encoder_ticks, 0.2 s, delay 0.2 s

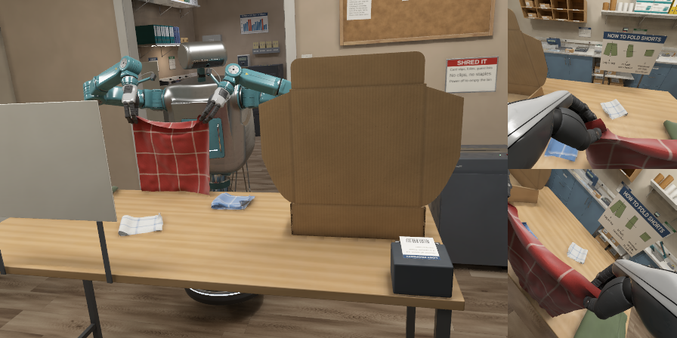R joints 113 41 -72 113 85 -97 62, 472 -141 302, -14 0 -99, 98 16 -13, 0, tips 16 43 122, 21 57 124, 4 55 124. L joints 101 59 -63 136 70 -83 119, 467 143 302, 20 -64 -74, -89 -44 13, 0, tips 16 -43 122, 21 -57 124, 4 -57 124. Torso joints 257. Base. Camera 1968 764 536, -93 -27 -27, -26 96 -7
3337,2516,1234,3332,3010,947,2751,0,16,43,122,21,57,124,4,55,124,3195,2714,1330,3590,2846,1106,3405,0,16,-43,122,21,-57,124,4,-57,124,257,0,0,2048

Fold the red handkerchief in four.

3317,2521,1227,3300,2997,961,2713,0,16,45,121,21,55,123,4,55,124,3176,2685,1313,3557,2820,1115,3399,0,16,-45,121,21,-54,123,4,-58,124,257,0,0,2048
